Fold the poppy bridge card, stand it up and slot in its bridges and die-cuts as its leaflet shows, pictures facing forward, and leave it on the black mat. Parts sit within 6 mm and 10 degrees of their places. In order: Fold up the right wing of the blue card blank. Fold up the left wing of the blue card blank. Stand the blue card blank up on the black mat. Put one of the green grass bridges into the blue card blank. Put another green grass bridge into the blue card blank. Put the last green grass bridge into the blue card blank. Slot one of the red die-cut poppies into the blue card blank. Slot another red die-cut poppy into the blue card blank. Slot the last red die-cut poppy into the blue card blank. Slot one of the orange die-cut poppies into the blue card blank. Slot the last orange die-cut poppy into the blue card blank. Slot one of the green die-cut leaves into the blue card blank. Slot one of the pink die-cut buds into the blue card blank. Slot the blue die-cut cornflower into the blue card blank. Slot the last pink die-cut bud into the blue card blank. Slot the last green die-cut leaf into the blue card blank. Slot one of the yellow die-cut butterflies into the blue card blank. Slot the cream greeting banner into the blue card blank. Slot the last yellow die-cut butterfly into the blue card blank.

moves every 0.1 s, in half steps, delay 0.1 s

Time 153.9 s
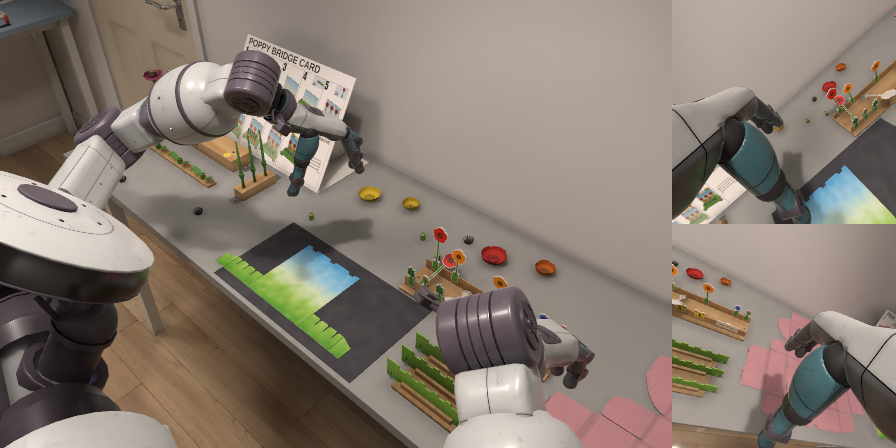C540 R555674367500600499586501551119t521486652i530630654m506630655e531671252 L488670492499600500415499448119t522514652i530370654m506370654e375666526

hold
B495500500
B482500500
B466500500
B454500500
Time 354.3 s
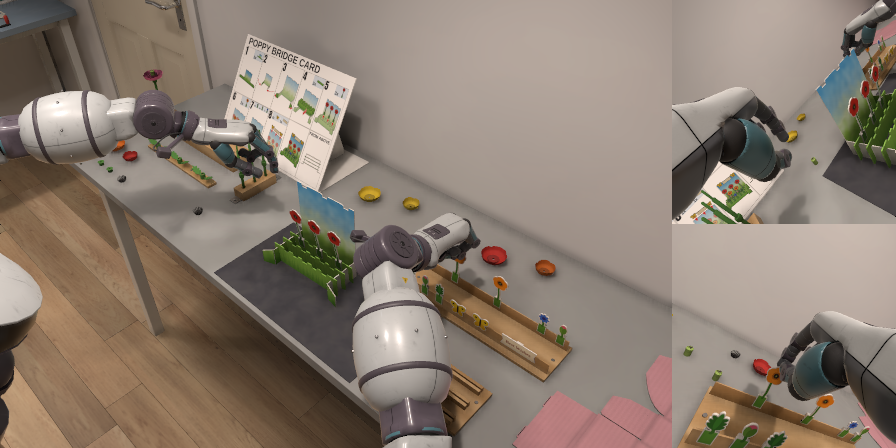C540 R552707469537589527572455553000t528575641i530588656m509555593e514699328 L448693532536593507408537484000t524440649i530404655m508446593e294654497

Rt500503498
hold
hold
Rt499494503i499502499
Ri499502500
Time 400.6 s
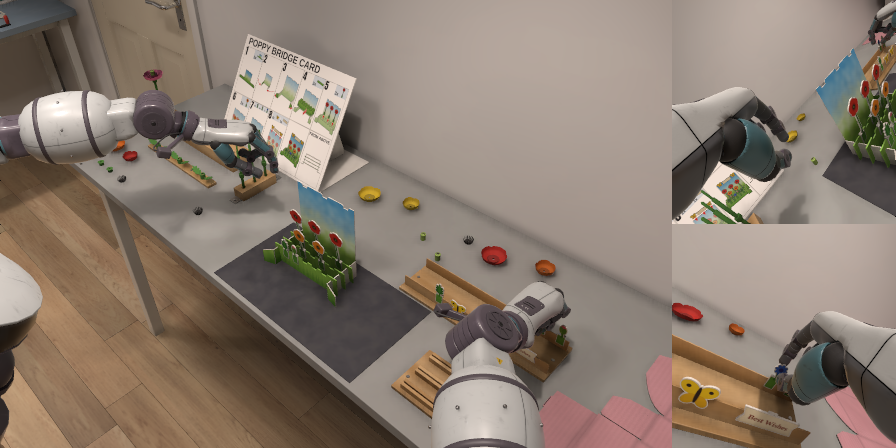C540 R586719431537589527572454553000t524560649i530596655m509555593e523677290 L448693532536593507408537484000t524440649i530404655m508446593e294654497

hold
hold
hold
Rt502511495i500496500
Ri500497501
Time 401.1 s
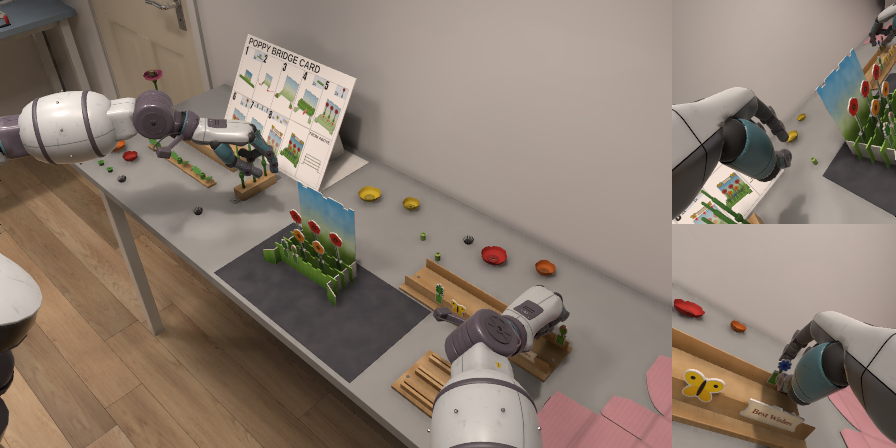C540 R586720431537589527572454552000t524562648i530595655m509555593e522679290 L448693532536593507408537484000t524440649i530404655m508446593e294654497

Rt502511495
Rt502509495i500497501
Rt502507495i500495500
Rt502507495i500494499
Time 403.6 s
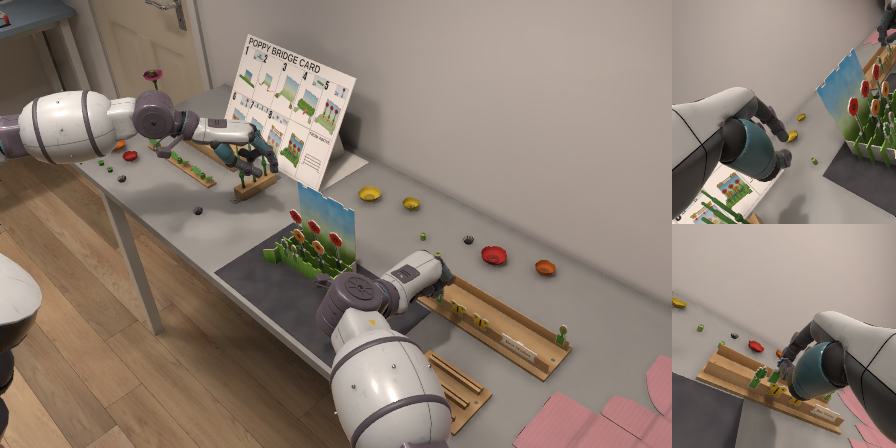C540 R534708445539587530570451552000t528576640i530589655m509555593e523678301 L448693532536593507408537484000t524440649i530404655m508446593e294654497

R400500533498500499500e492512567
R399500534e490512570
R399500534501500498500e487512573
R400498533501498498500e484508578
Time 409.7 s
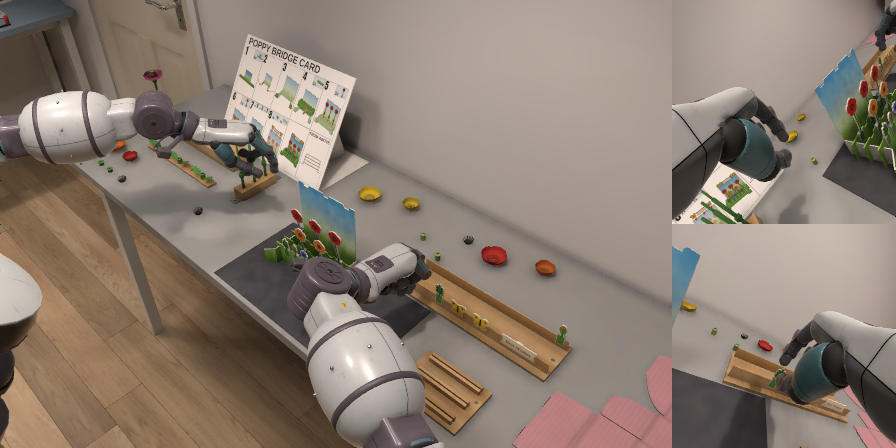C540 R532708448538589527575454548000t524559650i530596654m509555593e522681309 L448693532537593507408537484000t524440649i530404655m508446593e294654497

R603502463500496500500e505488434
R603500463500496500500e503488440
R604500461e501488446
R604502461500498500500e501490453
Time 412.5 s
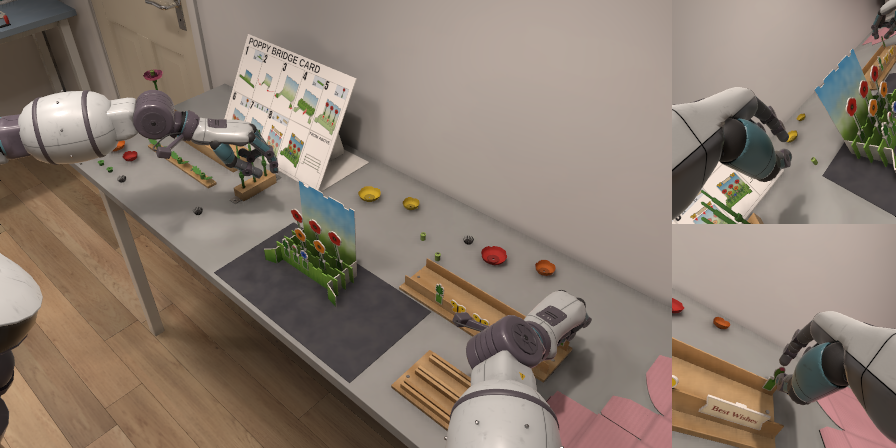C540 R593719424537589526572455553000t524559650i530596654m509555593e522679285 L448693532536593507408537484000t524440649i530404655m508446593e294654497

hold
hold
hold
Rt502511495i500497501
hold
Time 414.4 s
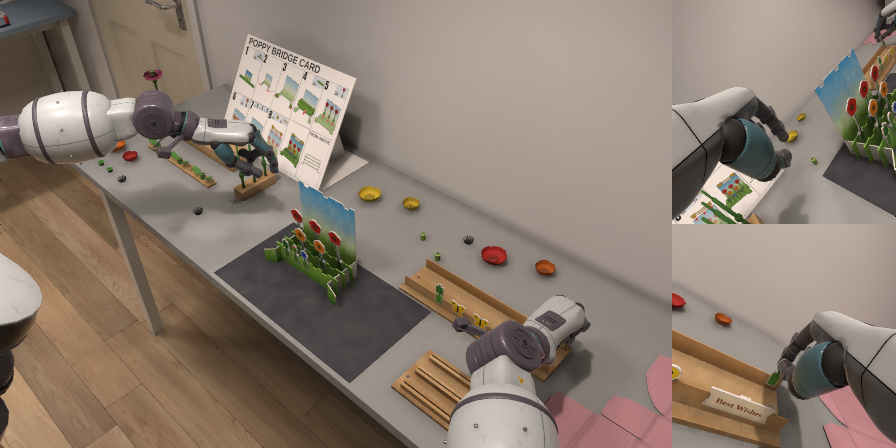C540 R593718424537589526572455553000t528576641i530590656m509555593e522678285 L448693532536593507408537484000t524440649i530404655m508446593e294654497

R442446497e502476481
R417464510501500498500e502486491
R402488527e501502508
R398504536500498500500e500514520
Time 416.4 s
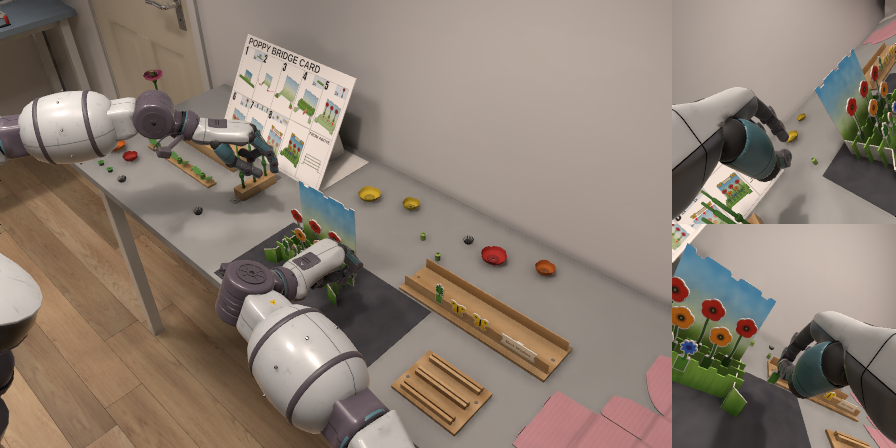C540 R493707456540586531568449552000t528577641i530590656m509555593e517686330 L448693532536593507408537484000t524440649i530404655m508446593e294654497

R417508550e463512590
R453516559e469508572
R489520562
R506512539
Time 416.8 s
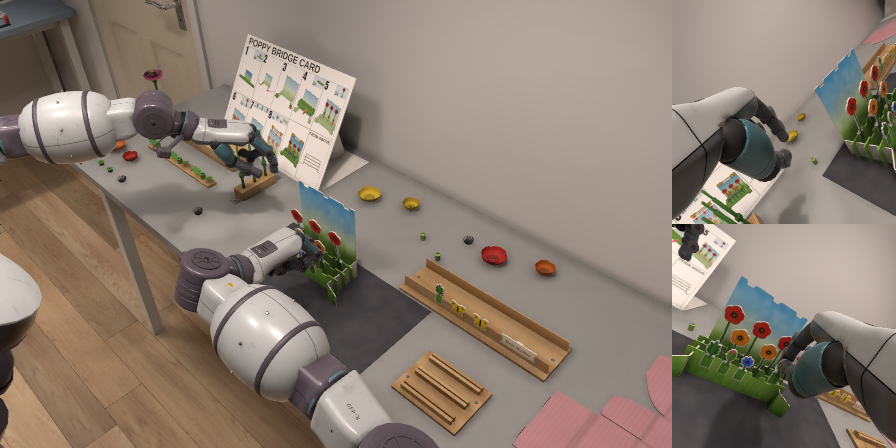C540 R477710469541586531568448552000t528577641i530590656m509555593e509689351 L447693532536593507408537484000t524440649i530404655m508446593e294655497

R503504512
hold
hold
hold
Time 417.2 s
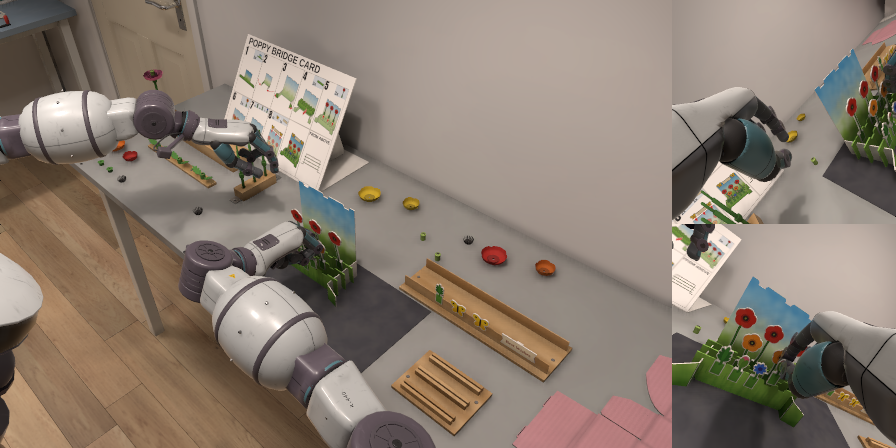C540 R477711472541586531568449552000t528577641i530590656m509555593e508689352 L448693532536593507408537484000t524440649i530404655m508446593e294655497

hold
R500500500502506504500
R500500500504514511500
R500500500504516515500
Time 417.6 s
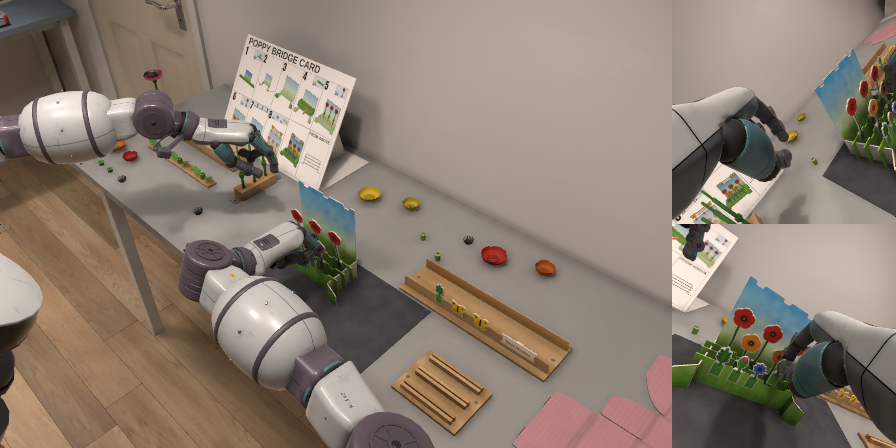C540 R477711472540586531571450549000t527577641i530590656m509555593e508690352 L448693532536593507408537484000t524440649i530404655m508446593e294655497

R500502500502516514500
R502508501502510507500
R502514504e496506502
R506512505e500498500
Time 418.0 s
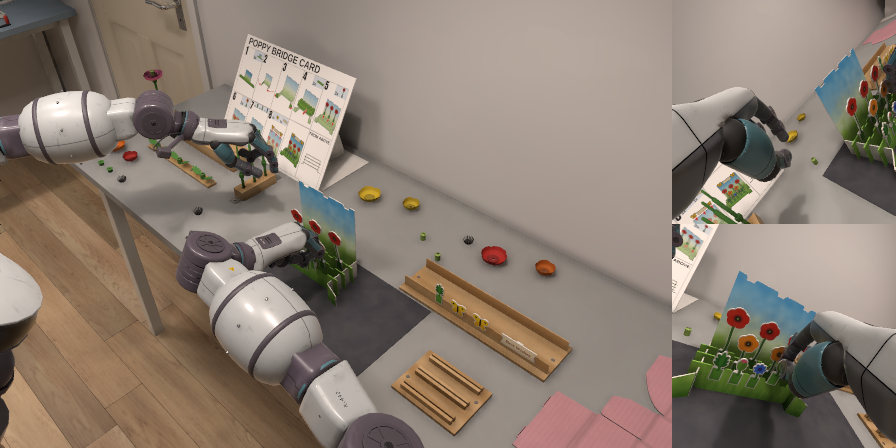C540 R477712473535589530579455541000t527577641i530590656m509555593e505694355 L447693532536593507408537484000t524440649i530404655m508446593e294655497

R508506506e502494501
R505508504
R500514500t500499499
R498518499t500498499
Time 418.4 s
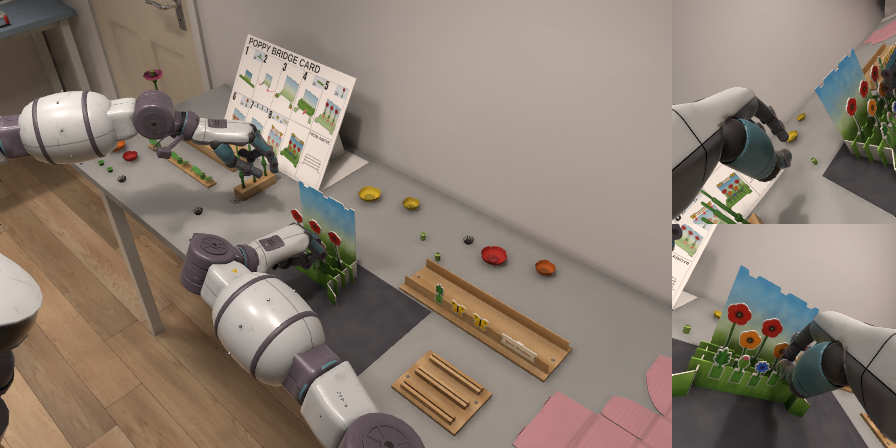C540 R478714473536589530579454541000t528577641i530590656m509555593e505694355 L448693532536593507408537484000t524440649i530404655m508446593e294655497

R497518498t500498499
hold
hold
Rt501502500
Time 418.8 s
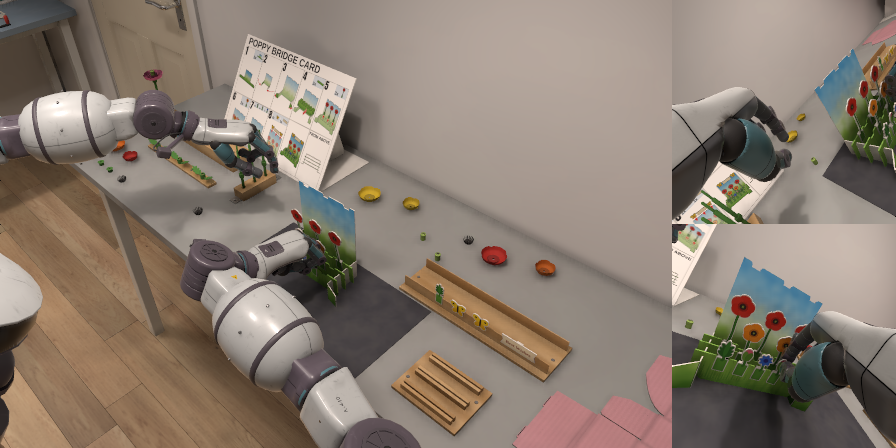C540 R478717473536588530579454541000t528574640i530588656m509555592e505696354 L448693532536593507408537484000t524440649i530404655m508446593e294655497

hold
Rt497489506i500504500
Rt497489506
Rt496489506i500504500
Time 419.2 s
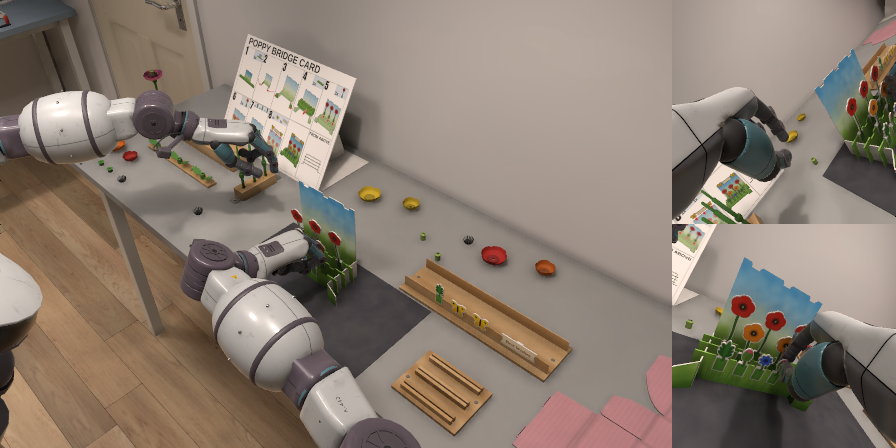C540 R477717473536588530579454541000t527570643i530590656m509555593e505696354 L448693532536593507408537484000t524440649i530404655m508446593e294655497

Rt498491504
Rt499495502i500501499
Ri500501499
hold
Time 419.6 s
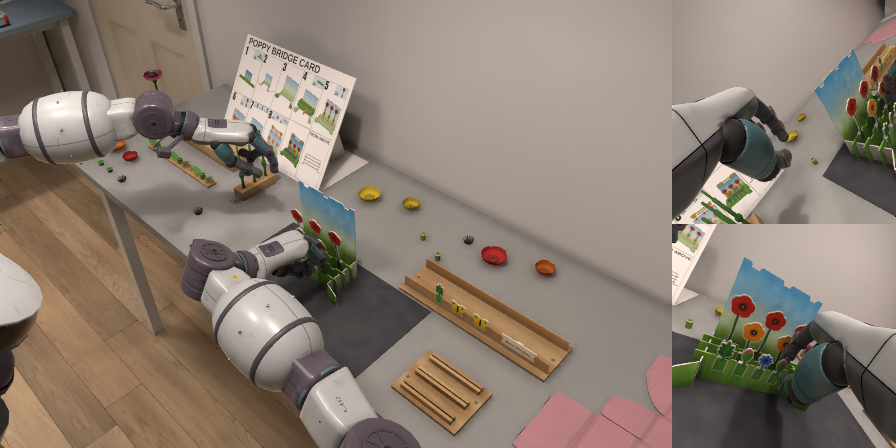C540 R478717473536589530579454541000t524560648i530593655m509555593e505696354 L448693532536593507408537484000t524440649i530404655m508446593e294655497

Ri499500500
hold
Rt500500501
hold
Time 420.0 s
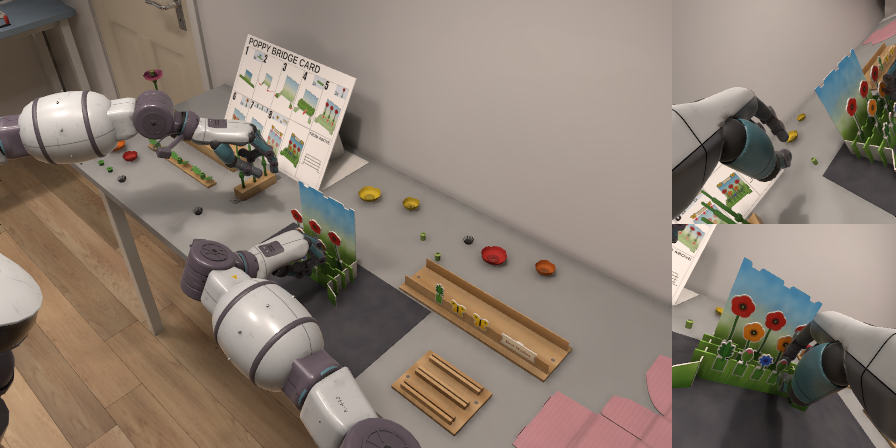C540 R478717473536589530579454541000t524560648i530593655m509555593e505696354 L448693532536593507408537484000t524440649i530404655m508446593e294655497

hold
R501494498
R501486496
R500478497
R498472496e504486501
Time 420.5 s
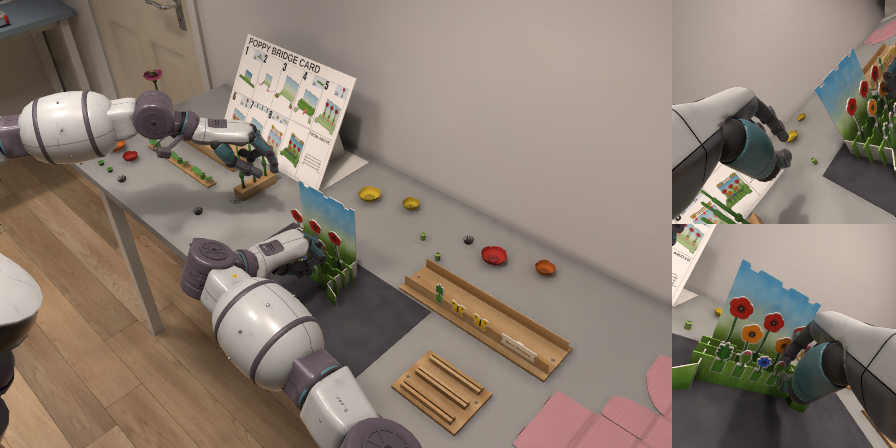C540 R478716473536588530579454541000t524560649i529593655m509555593e505696354 L448693532536593507408537484000t524440649i530404655m508446593e294655497

R498462476e513478490
R504458455498498499500e522478474
R541474458497496498500e532482451
R583494473496496499500e536484432
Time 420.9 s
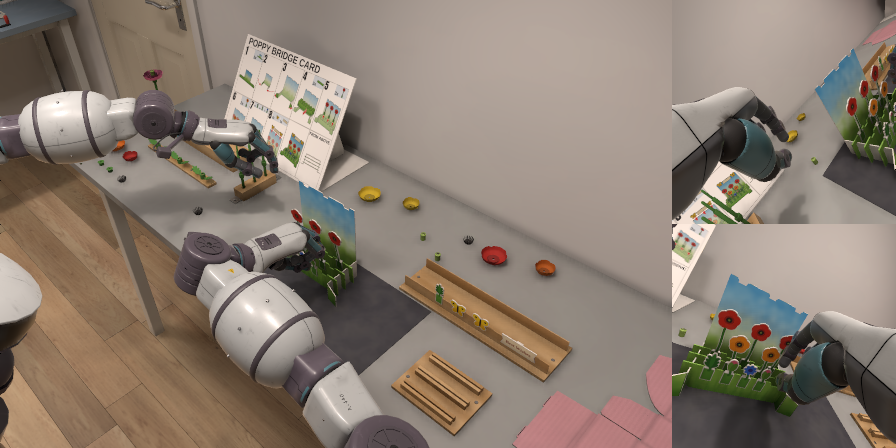C540 R477708468536588530578454542000t524560649i529593655m509555593e508692351 L447693532536593507408537484000t524440649i530404655m508446593e294654497

R604502481496496499500e536486422
R606504482496496499500e533486422
R603504480497494498500e529486424
R604500478497494498500e525486426
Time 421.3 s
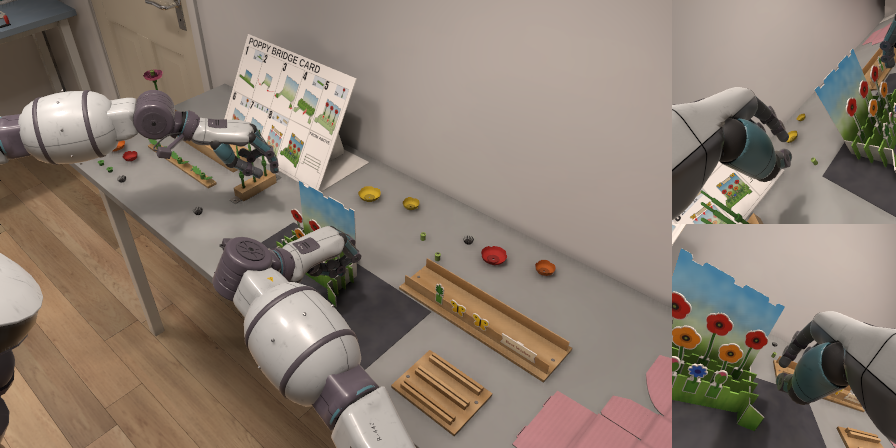C540 R498708462536589528576455546000t524560649i529593655m509555593e515688336 L448693532536593507408537484000t524440649i530404655m508446593e294654497

R606500479498496499500e520486430
R604502481498496499500e517484438
R603506480497494498500e516486439
R602508481497494498500e512490444
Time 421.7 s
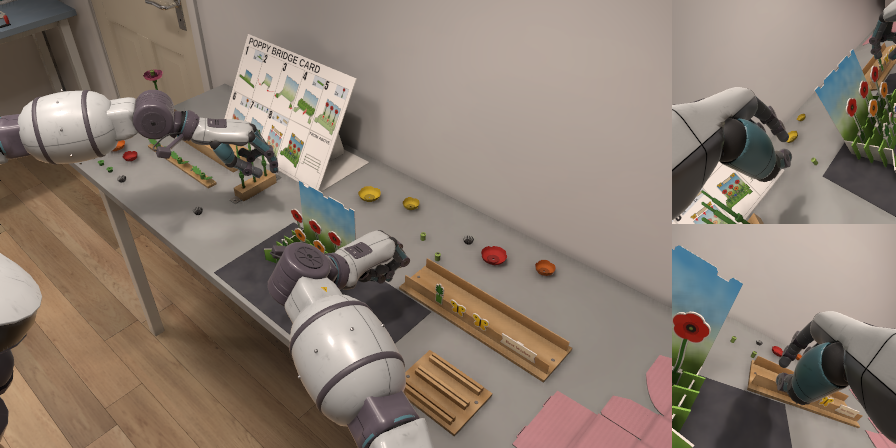C540 R523708457536589526574455551000t524560649i529593655m509555593e520684318 L447693532536593507408537484000t524440649i530404655m508446593e294655497

R590514483e507496455
R571518486e504502465
R539516492
hold
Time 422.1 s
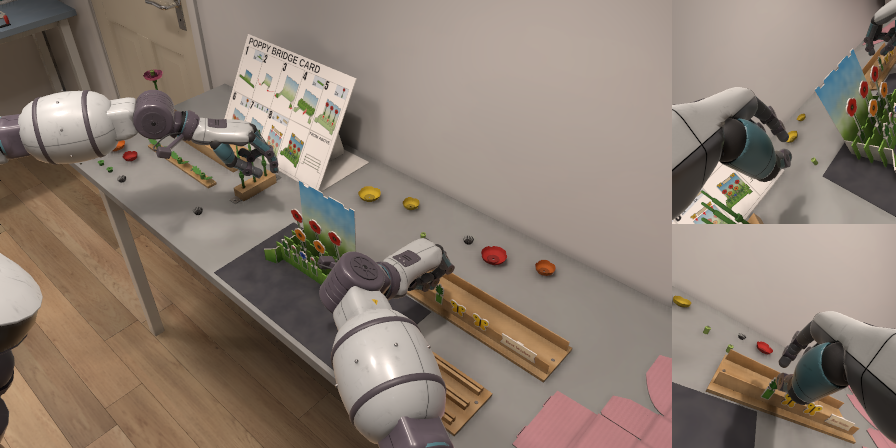C540 R539711453536590526572455553000t524560649i529593655m509555593e521683312 L448693532536593507408537484000t524440649i530404655m508446593e294654497

R500500500
hold
hold
hold
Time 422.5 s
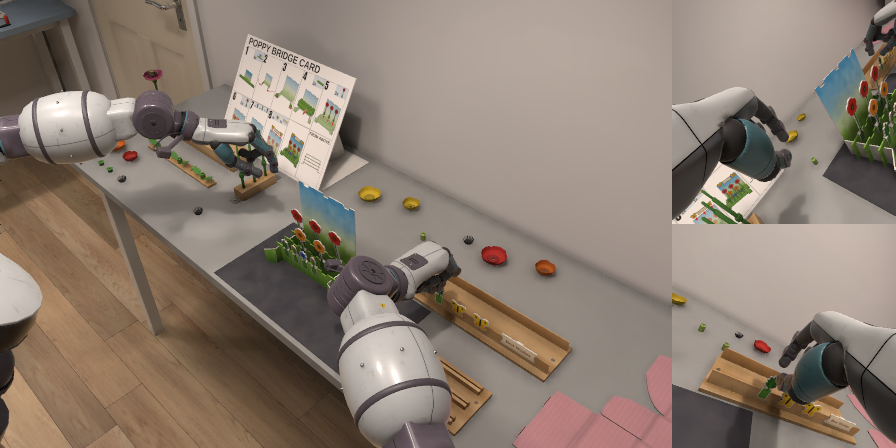C540 R541711453536589526572455553000t524560649i529593655m509555593e521684311 L447693532536593507408537484000t524440649i530404655m508446593e294655497

Ri501503500
hold
hold
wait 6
R500516500
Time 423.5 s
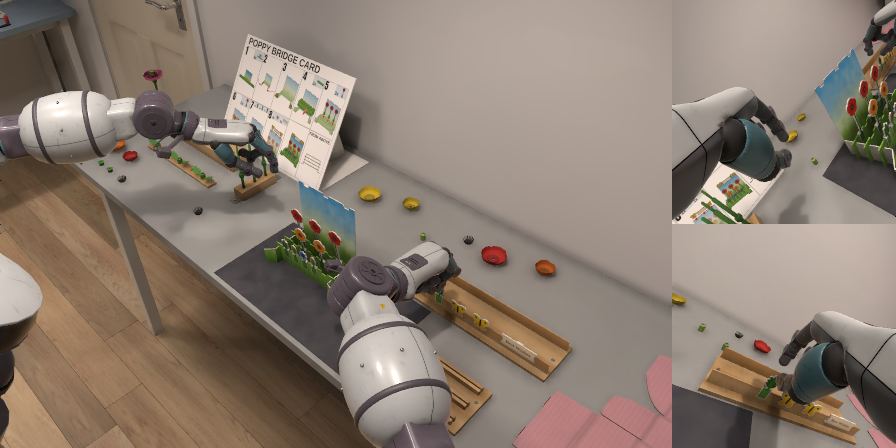C540 R541712453536589526572455552000t524560649i530596655m509555593e521684311 L448693532536593507408537484000t524440649i530404655m508446593e294655497

R500532497501500498500
R500540497
R501534498e496514495
R500520500
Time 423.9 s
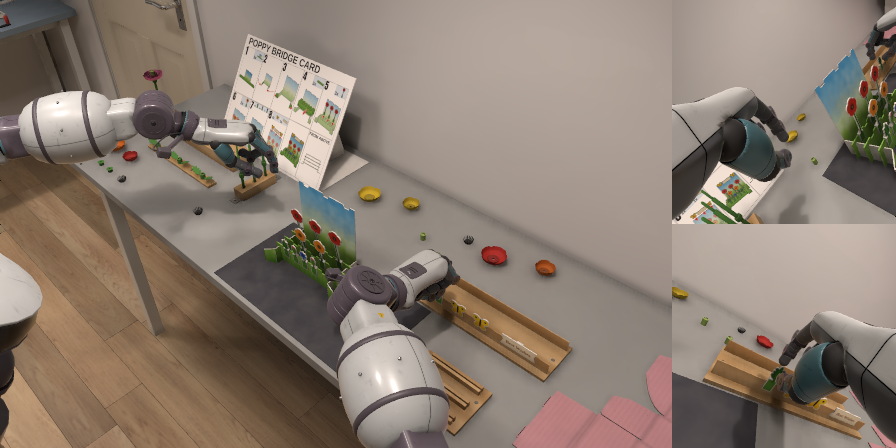C540 R541717453537589527572454552000t524560649i530596655m509555593e520688310 L448693532536593507408537484000t524440649i530404655m508446593e294655497

hold
hold
hold
Rt502511495i500497501
hold
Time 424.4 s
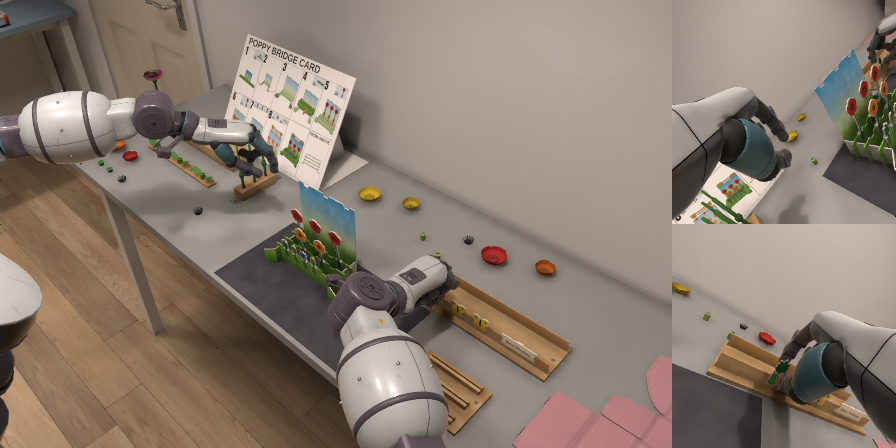C540 R541720453537589527572454552000t524560649i530596655m509555593e520688310 L448693532536593507408537484000t524440649i530404655m508446593e294654497

Rt503511494i500496500
Rt502508495i500494499
Rt502506495i500494499
Rt501506496
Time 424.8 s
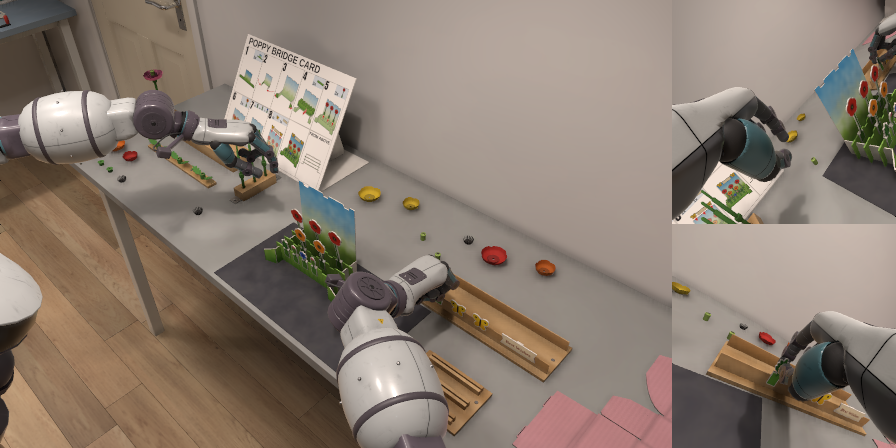C540 R541720453537589527572454552000t527573643i530590655m509555593e520688310 L448693532536593507408537484000t524440649i530404655m508446593e294654497

Rt502507495i500497500
Rt502509494
Rt501508495
Rt500506497
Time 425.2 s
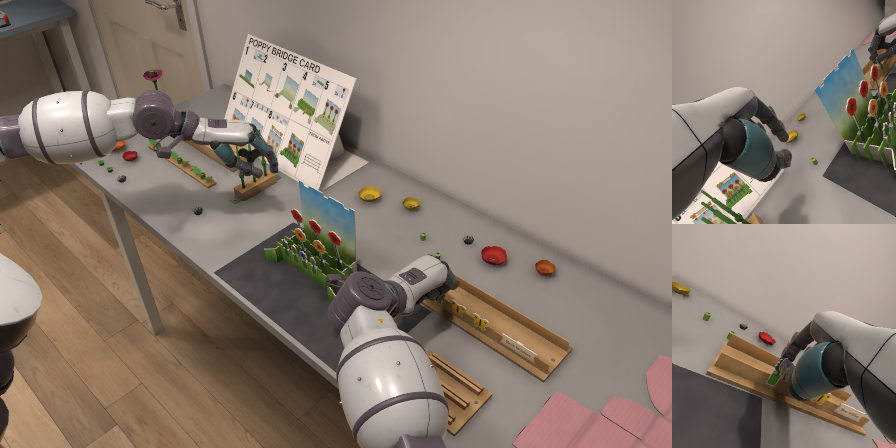C540 R541720453537589527572454552000t528577640i531590655m509555593e520688310 L448693532536593507408537484000t524440649i530404655m508446593e294654497

Rt499504499
hold
R502498501
R502490501
R501480498
